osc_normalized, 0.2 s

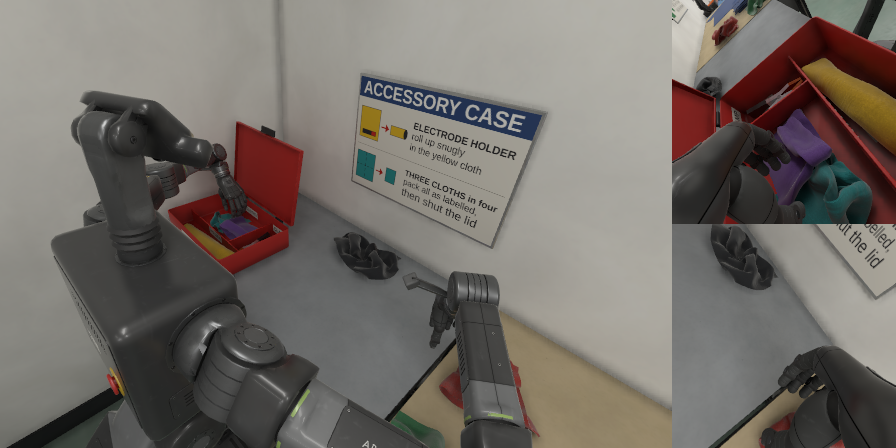R 434 -339 963, -14 0 -99, 92 38 -13, 49, tips 15 15 125, 21 79 126, 4 79 125, -13 80 121, -27 82 109. L 465 540 876, 0 6 -100, 4 100 6, 45, tips 15 -17 124, 21 -77 125, 4 -77 125, -13 -77 122, -27 -79 109. Base. Camera -92 -469 1559, 64 54 -55, 67 -74 5

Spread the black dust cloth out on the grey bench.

[0.000, 0.000, 0.000, 0.000, 0.000, 0.000, -0.04, 0.000, 0.000, 0.000, 0.000, 0.000, 0.000, 0.000, 0.000, 0.000, 0.000, 0.000, 0.000, 0.000, 0.000, 0.000, -0.007, 0.002, 0.082, 0.029, 0.009, 0.014, 0.07, -0.001, 0.007, 0.000, 0.000, -0.006, 0.000, 0.000, 0.000, 0.000, 0.000, 0.000, 0.000, 0.000, 0.000, 0.000, 0.000, 0.000, 0.000]
